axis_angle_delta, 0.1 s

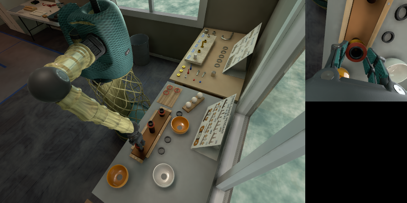R 481 -477 142, 1 0 -100, 100 -5 1, 54. Base. Camera 828 -752 1144, -33 51 -80, 90 43 -10

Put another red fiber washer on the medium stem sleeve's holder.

position: 0.0 0.0 -0.5; rotation: 0.03 -0.09 -1.00 1.5; gripper: 4.5
base: 0.0 0.0 0.0
